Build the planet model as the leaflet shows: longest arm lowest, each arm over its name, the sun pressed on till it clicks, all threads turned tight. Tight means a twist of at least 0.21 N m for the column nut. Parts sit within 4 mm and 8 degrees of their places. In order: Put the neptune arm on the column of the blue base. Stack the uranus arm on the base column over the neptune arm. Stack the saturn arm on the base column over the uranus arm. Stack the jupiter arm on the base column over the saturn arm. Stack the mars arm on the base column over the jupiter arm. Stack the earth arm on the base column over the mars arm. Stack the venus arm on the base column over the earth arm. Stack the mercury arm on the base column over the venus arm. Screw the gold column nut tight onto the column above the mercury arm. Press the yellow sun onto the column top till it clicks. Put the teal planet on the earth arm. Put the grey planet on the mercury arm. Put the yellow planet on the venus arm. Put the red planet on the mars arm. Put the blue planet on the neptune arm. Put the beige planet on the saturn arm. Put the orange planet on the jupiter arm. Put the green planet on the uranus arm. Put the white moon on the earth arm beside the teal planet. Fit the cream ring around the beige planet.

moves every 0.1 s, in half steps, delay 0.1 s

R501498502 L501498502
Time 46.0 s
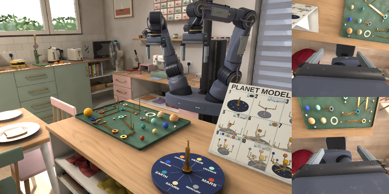C517 R513540573500600500425500566110e524486650 L557536513500600500425500566110e627486546

R501494502 L501494502
R501482502e500482500 L501482502e500482500
R503464501e500464500 L501464502e500464500
R503448501e500452500 L502448503e500452500
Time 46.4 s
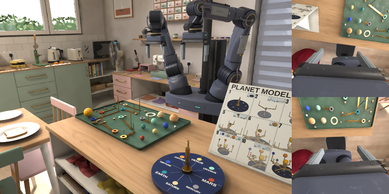C517 R513536573500600500425500566110e524483650 L557532513500600500425500566110e627483546

R501442502e499454498 L502442503e497454499
R501448502e499456498 L501446502e497456499
R502456503e500456500 L501456502e499456498
R501458502e500456500 L503458501e500456500
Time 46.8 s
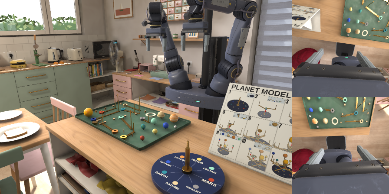C517 R514525573500600500425500566110e524474650 L557521513500600500425500566110e627473546

R501460502e500456500 L503462501e500456500
R501472502e500462500 L501472502e500462500
hold
hold
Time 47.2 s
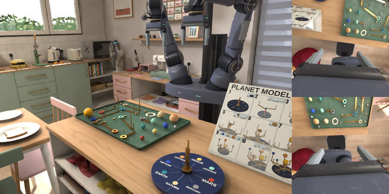C517 R513520573500600500425500566110e524466650 L557516513500600500425500566110e627466546

hold
hold
hold
B500500499
B500501494
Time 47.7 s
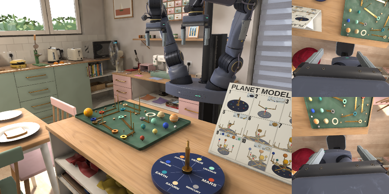C517 R513520573500600500425500566110e524467650 L557516513500600500425500566110e627466546

B499503486
B498504476
B498505469
B498507461
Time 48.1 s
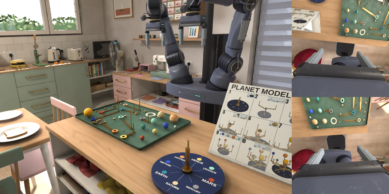C517 R512520577500600500429500571110e527467654 L552516515500600500429500570110e624466544

R501500502 B497509454
B496510447
B496510440
B497511434
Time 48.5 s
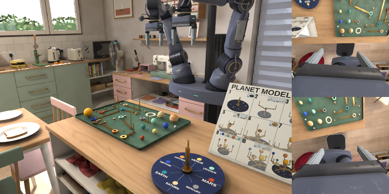C517 R511520589500600500440500580110e537467662 L542516521500600500440500580110e617466539

B496513428
B496514425
B495514420
B495515415
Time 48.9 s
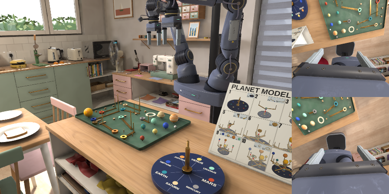C517 R512520605500600500459500591110e553467671 L527516532500600500458500591110e605466534

B495515414
B495516411
B496516413
B495516412
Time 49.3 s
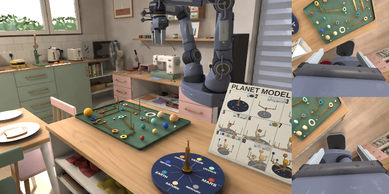C517 R518520623500600500483500598110e574467677 L514516549500600500482500598110e590466532

B495516413
B495515413
B496515415
B496514420
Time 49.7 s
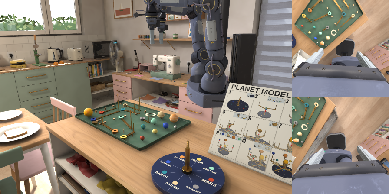C517 R528520639500600500507500600110e595467678 L506516569500600500507500600110e575466533

B496514424
B496513428
B496512433
B496511439
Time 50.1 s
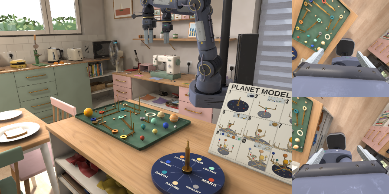C517 R538520651500600500528500596110e613467675 L503516586500600500527500596110e563466537

B496510445
B497508452
B498507460
B498506467
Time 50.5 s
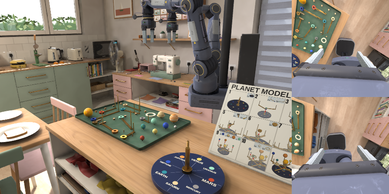C517 R547520657500600500541500591110e624467670 L503516598500600500541500591110e556466541

B498504476
B499502485
B500501493
hold
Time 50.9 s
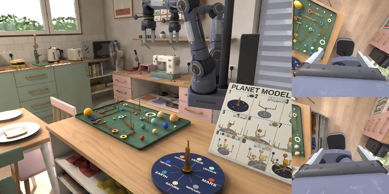C517 R551520659500600500546500589110e628467668 L504516602500600500545500589110e553466542

hold
hold
hold
hold
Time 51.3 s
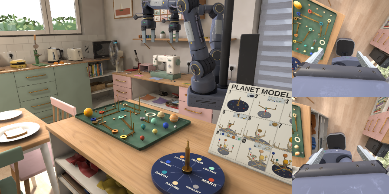C517 R551520659500600500546500589110e628467668 L503516602500600500545500589110e553466542

L483522482500490500500
L462548465500480500500
L441574448500470500500
L432586442500466500460
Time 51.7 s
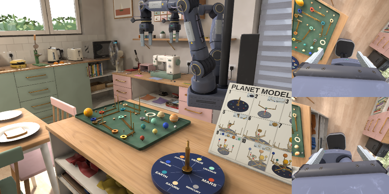C517 R551520659500600500546500589110e628467668 L497525596501600500534500594110e552467541

L428594435500462500460
L427594434501460502460
L427592434501462502500
L427592434499462503460
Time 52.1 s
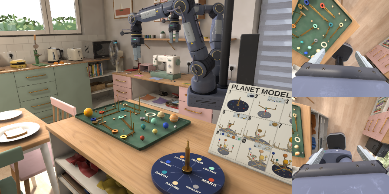C517 R551520659500600500546500589110e628467668 L481544583501600500508500600085e546469543

L425594435498462501460
L426592436500462500460
L425594435501460502470
L425594435499460503500
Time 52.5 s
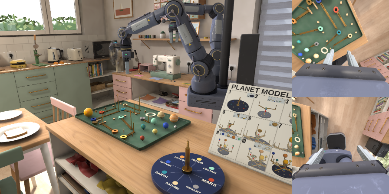C517 R551520659500600500546500589110e628467668 L466564570501600500480500598027e534475547

L426594436499462503500
L426594436501462502500
L425594435501462502500
L425592435498462501500
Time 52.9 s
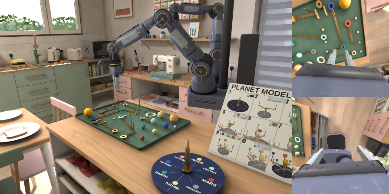C517 R551520659500600500546500589110e628467668 L450584556501600500454500589026e518487549

L424592437498462501500
L428590440501462502500
L439576449501468502500
L454556461501476502500
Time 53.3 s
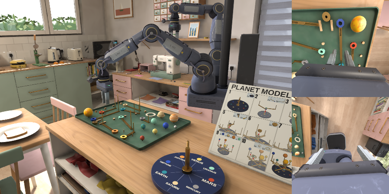C517 R550520659500600500546500589110e628467668 L436602544501600500433501574026e504506547

L475528481499488503500
L494508494499496503500
hold
hold
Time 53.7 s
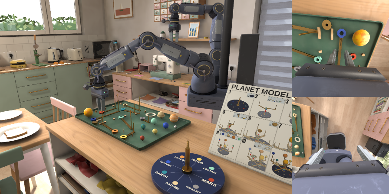C517 R551520659500600500546500589110e628467668 L433606541500600500429500570026e502510547

L501496502500500500500
hold
L500508500
L502526499
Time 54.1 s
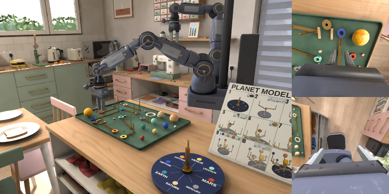C517 R551520659500600500546500589110e628467668 L432607541500600500429500570026e501511547

L502536499
L503536501
L502530499
L503530501
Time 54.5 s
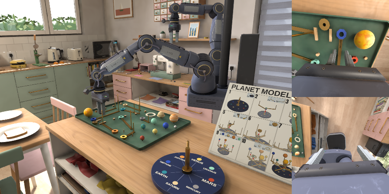C517 R551520659500600500546500589110e628467668 L432614541500600500429500570026e500515547

L503522501
hold
hold
hold
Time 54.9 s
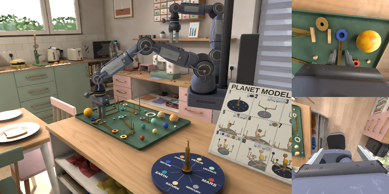C517 R551520659500600500546500589110e628467668 L432617541500600500429500570026e499517547

hold
hold
hold
L503496501
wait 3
L503500501
L503502501
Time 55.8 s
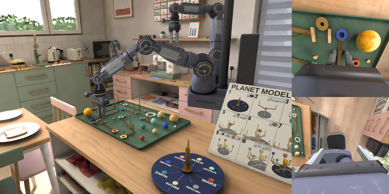C517 R551520659500600500546500589110e628467668 L432617541500600500429500570026e499517547

L503504501
hold
L503498501
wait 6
L503498501500500500474
hold
hold
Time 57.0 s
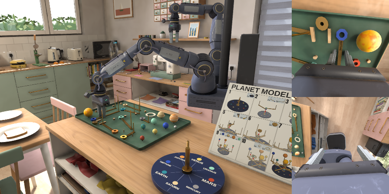C517 R551520659500600500546500589110e628467668 L432618541500600500429500570026e499517547

hold
hold
hold
hold
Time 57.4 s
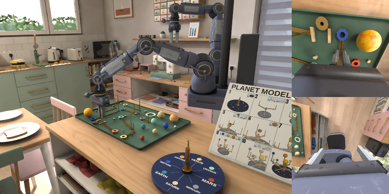C517 R551520659500600500546500589110e628467668 L432618541500600500429500570011e499517547

hold
L502466499
L503432498
L507404493501498502500
L518400481500492500500
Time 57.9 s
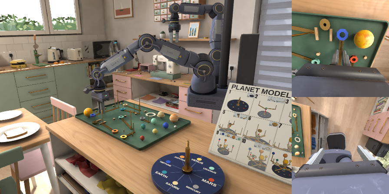C517 R550520659500600500546500589110e628467668 L433607540500600500428500570011e502510546

L531412460500484500500
L545434438500476500500
L560458414500468500500
L570476400499462498500
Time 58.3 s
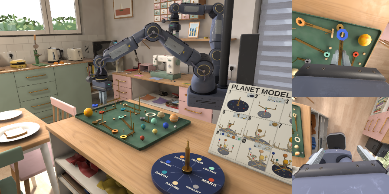C517 R551520659500600500546500589110e628467668 L441593529499600500418499558011e510497541

L578484393499460498500
L579486392500460500500
L578484390500458500500
L576486394500460500500
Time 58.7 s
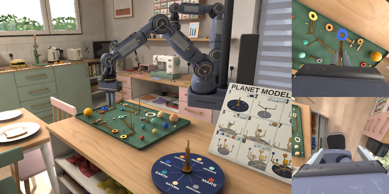C517 R551520659500600500546500589110e628467668 L456590507500600500405500532011e518490533

L578486390500458500500
L579486392500458500500
L579484392500458500500
L577486396499460498500
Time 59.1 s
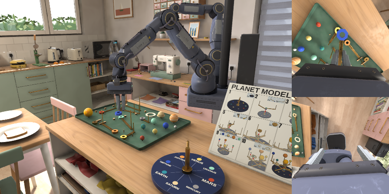C517 R551520659500600500546500589110e628467668 L472587485499600500400499503011e525486525

L578486393499460498500
L578486393500460500500
L576484391500460500500
L578484393500460500500
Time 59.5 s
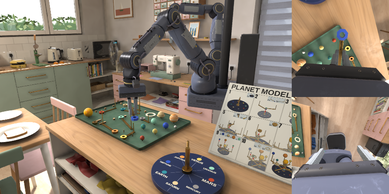C517 R551520659500600500546500589110e628467668 L488585463500600500403500475011e528487517

L578486393500460500500
L577486396498460501500
L578486393498458501500
L578484393500458500500
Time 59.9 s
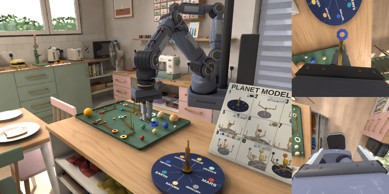C517 R550520659500600500546500589110e628467668 L503582441500600500415500448011e530492508

L579486392500460500500
L575486397498460501500
L563488415498466501500
L549490436500476500500
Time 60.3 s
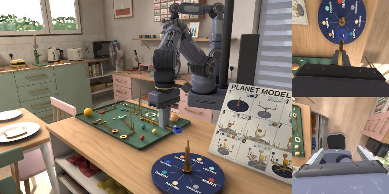C517 R551520659500600500546500589110e628467668 L518580420500600500432500426011e533502495

L525494466500488500500
L509498489
L501498502
hold
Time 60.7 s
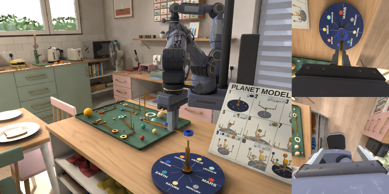C517 R551520659500600500546500589110e628467668 L521579416500600500436500423011e535506491

L501500502
L501518502500498500500
L498536501
L499546503
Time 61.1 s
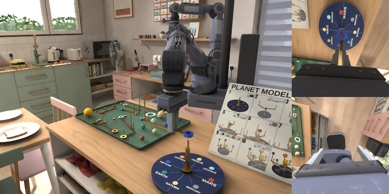C517 R551520659500600500546500589110e628467668 L520583416500600500437500422011e534507491

L499544503
L501542502
L501542502
L503554501
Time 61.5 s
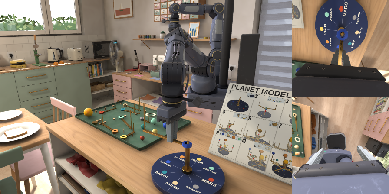C517 R551520659500600500546500589110e628467668 L521593416500600500437500422011e533511490

L501564502
L499574503500500500500
L499572503
L499556503
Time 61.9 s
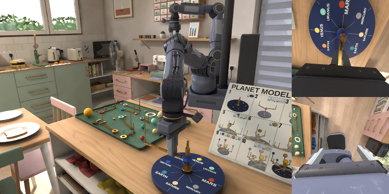C517 R551520659500600500546500589110e628467668 L521607416501600500437500422011e532518487

L499536503
L499514503
L499504503
hold
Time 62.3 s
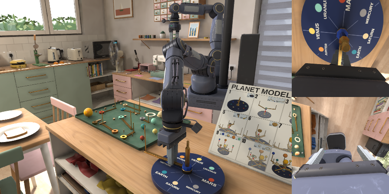C517 R551520659500600500546500589110e628467668 L521612416501600500437500422011e531520486

hold
L498500504501500502510
hold
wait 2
L503496501
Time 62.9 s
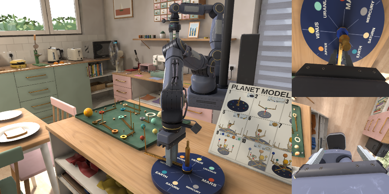C517 R551520659500600500546500589110e628467668 L520612416500600500437500422021e531520486

hold
L503496501
hold
hold
L503468501
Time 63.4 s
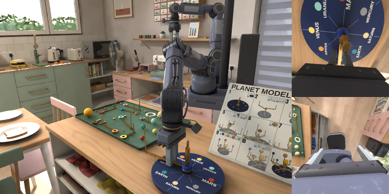C517 R551520659500600500546500589110e628467668 L520612416500600500437500422021e531520486

L501434502
L501396502
L500386507
L493390519501502502500
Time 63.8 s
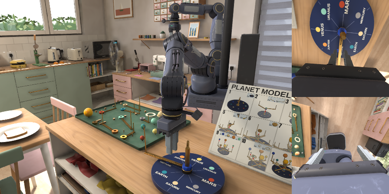C517 R551520659500600500546500589110e628467668 L520594416500600500437500422021e533511490

L484418537502504503500
L470454563506508506500
L458480585508510509500
L450504605511512509500
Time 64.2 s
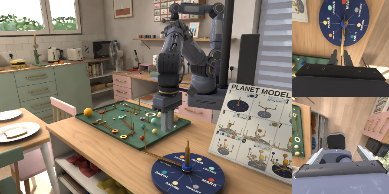C517 R551520659500600500546500589110e628467668 L514583427496600503433500425021e533499498

L445516616512512511523
L443524620512512511500
L444524617511512512500
L443524620512514511500
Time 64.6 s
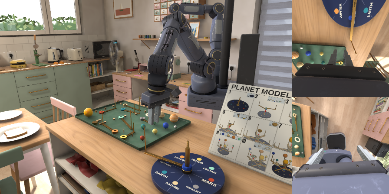C517 R551520659500600500546500589110e628467668 L502587451489599511427500431024e533490508

L442524623512514511500
L443522620514514510500
L443522620514512510500
L446522618514512510500
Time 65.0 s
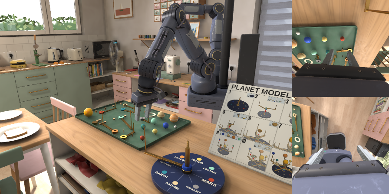C517 R550520659500600500546500589110e628467668 L490593476483596522421500439044e532486514

L446522618514514510500
L444522622514514510500
L444522622514514510500
L446522618513512508500
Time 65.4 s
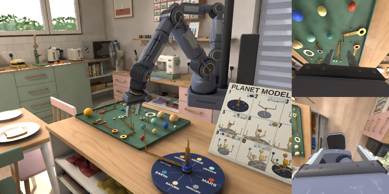C517 R550520659500600500546500589110e628467668 L478598500480592532415500447044e530486518

L446522620513512508500
L446522618513512508500
L449520614516512509500
L455518598514512507500
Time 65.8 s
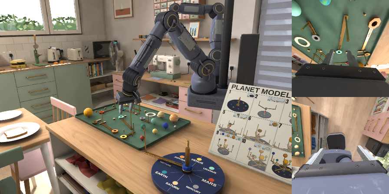C517 R551520659500600500546500589110e628467668 L466603524478588543411500454044e523490521

L469512569509508506500
L483504540
hold
hold
